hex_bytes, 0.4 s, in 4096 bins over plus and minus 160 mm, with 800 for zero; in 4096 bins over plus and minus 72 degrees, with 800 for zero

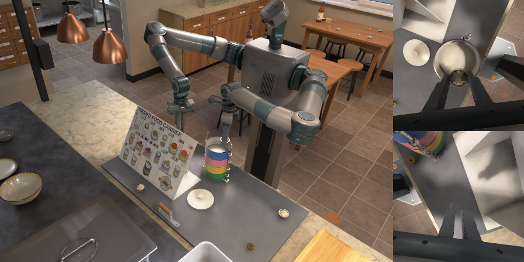R -43 923 1272, 0 100 0, -96 0 -29, 14. L 170 865 1127, 0 100 0, 23 0 97, 44. Base. Camera 1102, 3 59 81, 100 -4 0

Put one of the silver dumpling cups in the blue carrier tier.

800800800800800800E447F48019E2800800800ACF800800800
